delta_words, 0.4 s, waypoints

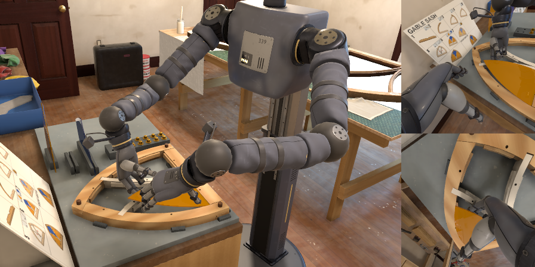R -140 657 872, 73 43 -53, -36 90 24, 80, tips 5 -19 119, 21 75 127, 3 77 128, -9 40 66, -21 39 60. L -48 568 721, 8 93 37, 99 -4 -13, 96, tips 15 12 123, 21 -106 124, 4 -106 125, -13 -107 122, -28 -104 102. Base. Camera 761, 2 47 88, 100 -3 0

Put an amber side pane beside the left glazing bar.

R down 5 near 1 tipaway 4 tipleft 6 open 5t499493496i500499500m500499499l500500500 L away 1 tipaway 0 B500500500
